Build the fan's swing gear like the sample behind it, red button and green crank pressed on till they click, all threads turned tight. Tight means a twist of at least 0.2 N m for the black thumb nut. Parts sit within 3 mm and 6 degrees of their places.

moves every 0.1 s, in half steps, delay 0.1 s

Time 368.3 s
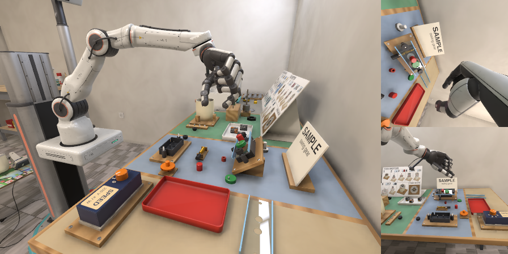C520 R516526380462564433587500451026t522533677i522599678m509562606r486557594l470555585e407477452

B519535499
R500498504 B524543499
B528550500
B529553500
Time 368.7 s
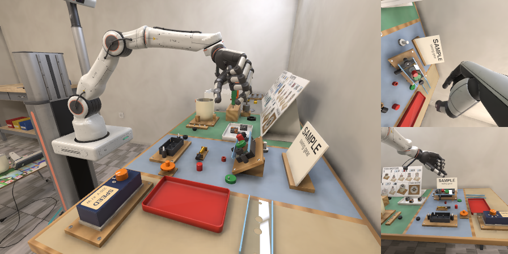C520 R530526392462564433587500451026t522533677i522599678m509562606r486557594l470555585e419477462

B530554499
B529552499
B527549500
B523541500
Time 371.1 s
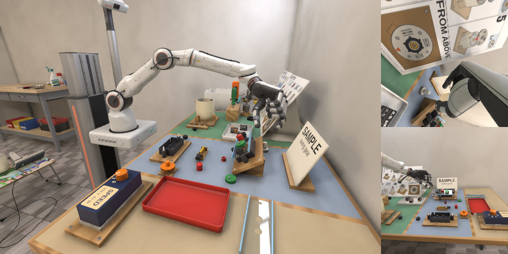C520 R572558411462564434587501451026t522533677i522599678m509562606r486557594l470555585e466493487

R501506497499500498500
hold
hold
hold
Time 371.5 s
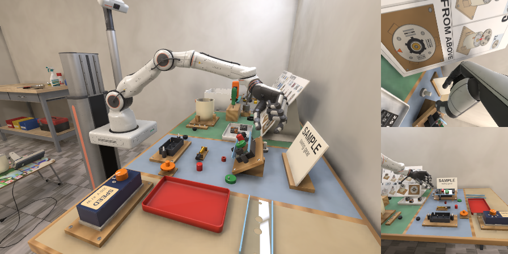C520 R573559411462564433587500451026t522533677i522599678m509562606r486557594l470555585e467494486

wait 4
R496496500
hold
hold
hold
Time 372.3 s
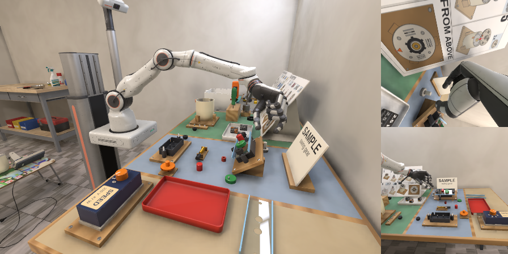C520 R573559411462564433587500451026t522533677i522599678m509562606r486557594l470555585e466493486

R494512492
R490526485
R489536481
R489538483
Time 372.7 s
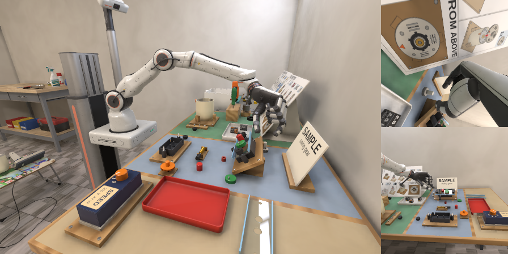C520 R572563409462565434587500451026t522533677i522599678m509562606r486557594l470555585e467494486

R489536487
R492532493
R496526497
R497520499
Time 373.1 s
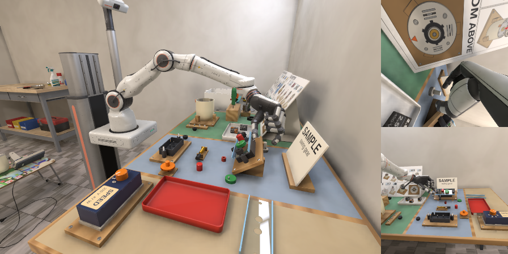C520 R570571406462564434587500451026t522533677i522599678m509562606r486557594l470555585e467495484

R497512499
hold
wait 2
Rt500505500i500495500
hold
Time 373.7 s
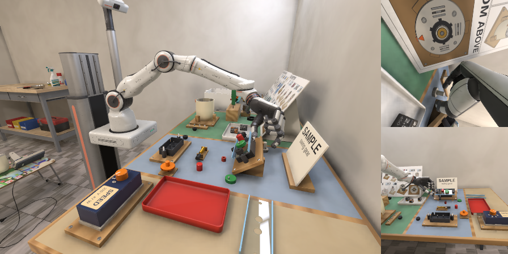C520 R570573406462564433587500451026t522533677i522599678m509562606r486557594l470555585e468496484

Rt500505500
Rt499504500i499495500
Rt499504500i499495500
Rt500504500i500495500
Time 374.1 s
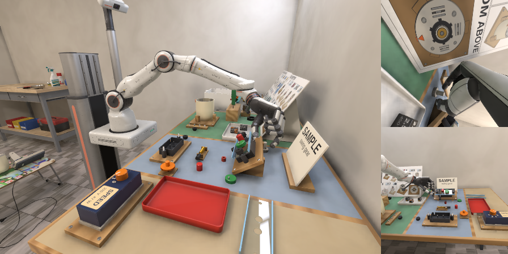C520 R570573406462565433587500451018t522539677i522594678m509562606r486557594l470555585e468496484

Rt500504500i501494500
Rt500504500i501494500
Rt500504500i500494500
Rt500504500i500494500
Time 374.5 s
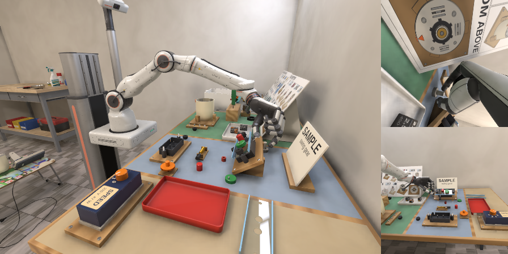C520 R570573406462565433587500451010t521543677i522588678m509562606r486557594l470555585e468496484

Rt500504500i500494500
Rt500504500i501494500
Rt500505500i501494500
Rt500502499i501496499m500500499r500500499l500500499
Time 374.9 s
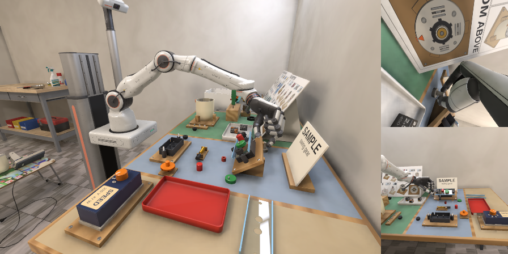C520 R570573406462565433587500451002t522548677i523581679m509562606r486557594l470555585e468496484

Rt500504499i500496498m500500496r500500496l500500497
Rm500499495l501500496
Rt500504499m500500495r500500496
Rm500500496r499501496l501501497
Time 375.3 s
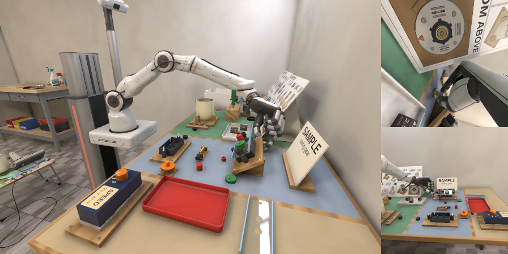C520 R570573406462565433587500451001t521548677i523580678m509562602r486557591l470556582e468496484

hold
hold
R499478498m500500498r500501498l500500499
R499458498
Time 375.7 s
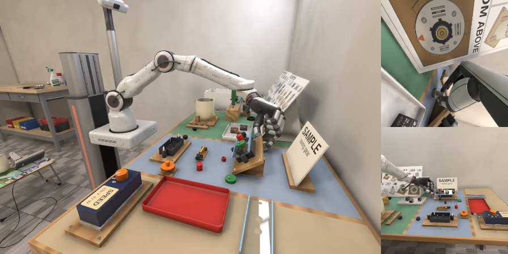C520 R570573406462565433587500451001t521548677i523580678m509562599r486558587l470557579e468496484

R501436497499500498500
R505424493499500494500
R516412479497504486500
R524408463496506478500
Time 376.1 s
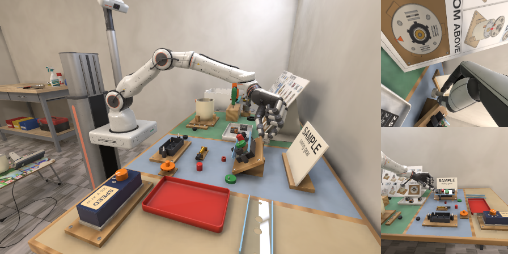C520 R571562406464565433587498451001t521548677i523580678m509562597r486559586l470557579e465492484

R524408457495506476500
R511410459493508477500
R470436475496508487500
R428472493499504498500
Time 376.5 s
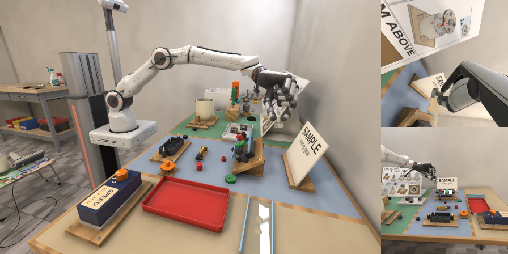C520 R576542397471568432583482447001t521548677i523580678m509562597r486559586l470557579e465492482

R403498507501504506500
R398516515502504513500
R398526519503504514500
R395526518504504513500
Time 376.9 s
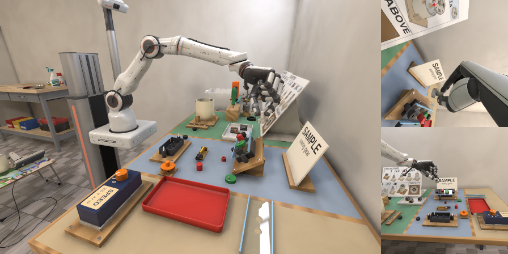C520 R558540398468567433582484444001t521548677i523580678m509562597r486559586l469557579e452478484

R395524518504504513500
R396522520503506512500t501504499
R394522521505506511500
R394522521504506509500
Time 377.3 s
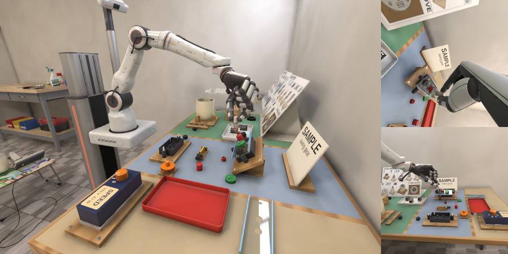C520 R536545402461565435582491443001t521548677i523580678m509562597r486559586l470557579e438467488

R396520520504506507500
R396520520504506507500
R393520519504506507500
R394520521
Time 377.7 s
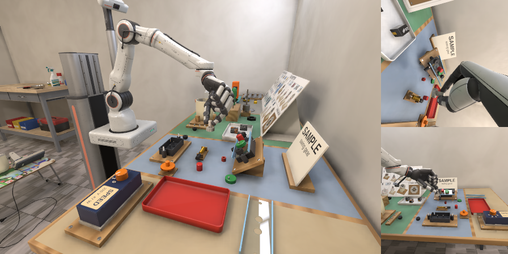C520 R513550407457565437580496441001t522548677i523580678m509562597r486559586l470557579e423461491

R394520521503506505500
R396518520
R408520516502506504500
R422520514501506502500
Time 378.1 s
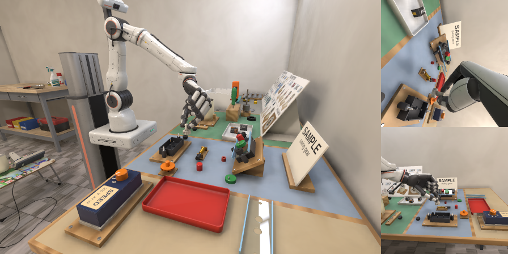C520 R491554411454564439579498439001t522548677i523580678m509562597r486559586l470557579e408457496

R453522508
R479522503
R496516500
R498510501501502502500
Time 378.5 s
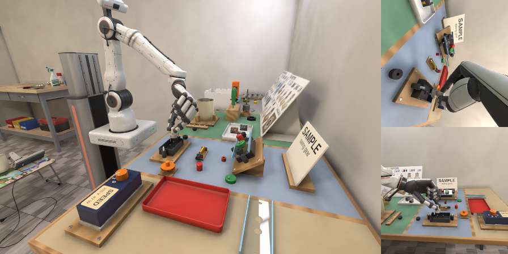C520 R480559413453565440578499437001t522548677i523580678m509562597r486559586l470557579e401456498

hold
R498502501
hold
hold
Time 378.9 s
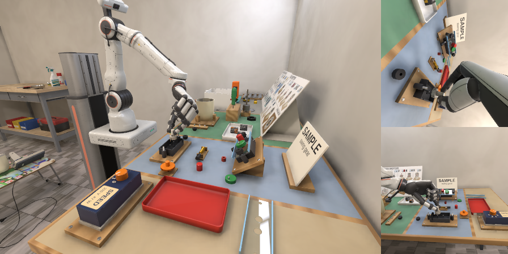C520 R480560414452564441577499437001t522548677i523580678m509562597r486559586l470557579e403456497

hold
R500508504498500501500
R501516506496500500500
R500522504496500500500
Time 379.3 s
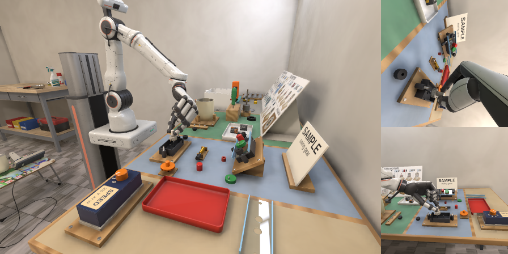C520 R480562414451564440577499436001t522548677i523580678m509562597r486559586l470557579e403456497

R499520503
R498520501
R497518499
R499514498
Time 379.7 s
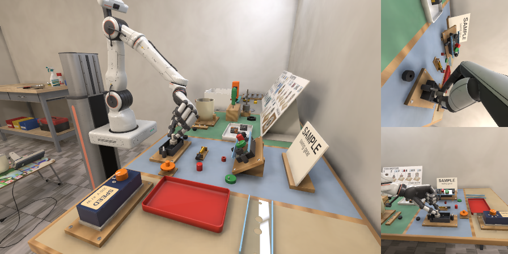C520 R480566415451563439577498436001t522548677i523580678m509562597r486559586l470557579e407456496

R500510500
R498506501
R498504501
hold
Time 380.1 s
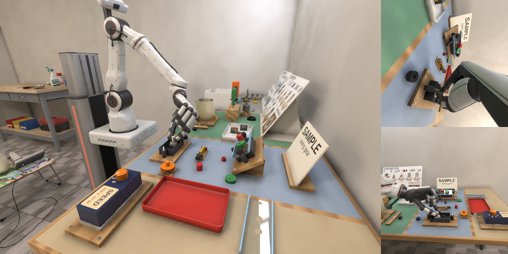C520 R480568415451563439577498436001t522548677i523580678m509562597r486559586l470557579e409457495

hold
hold
hold
hold
Rt501502499i500499499
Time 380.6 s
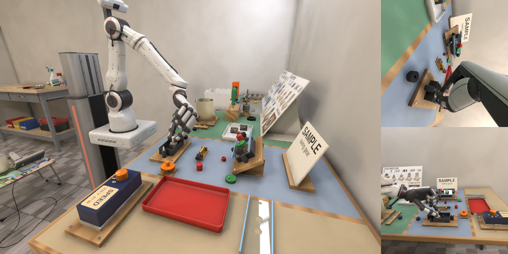C520 R480569415451563439577498436001t522548677i523580678m509562597r486559586l470557579e409457495

Rt499500500i500499500
Rt500499500i500501500
Rt500498500i500502500
Rt501498500i500503500
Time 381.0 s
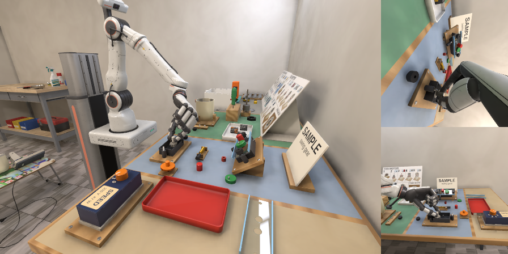C520 R480569415451563439577498436003t521547677i523580678m509562597r486559586l470557579e409457495

Rt500497500i499504500
Rt500493500i499510500m500500503r500500503l500500502
Rt500494500i499510500m500499505
Rt500497500i499508500m500499505l500500502
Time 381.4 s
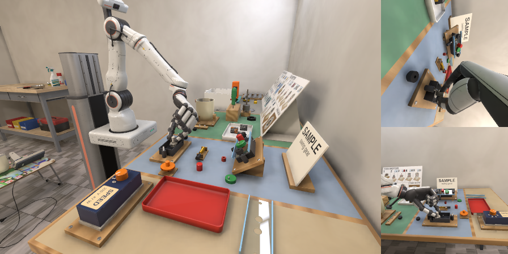C520 R480569415451563439577498436011t521542677i522587678m509562599r486558587l469556580e409457495

Rm500500503r500500503l500500502
Rm500500503r500500503l501500502
Rr500500503l501500502
Rm500500502r500499502l501500502
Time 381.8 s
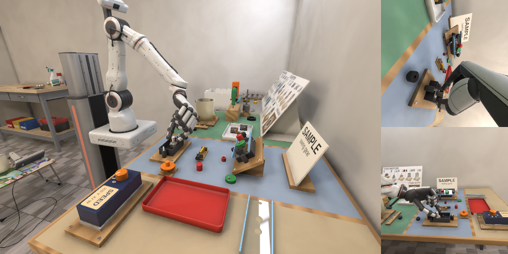C520 R480569415451563439577498436015t521540677i522592678m509562603r486558591l469556582e409457495

Rr500499502l500499502
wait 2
R500480500t500495500i500505500
R501462502t500493500i500507500l501500500
R503458505
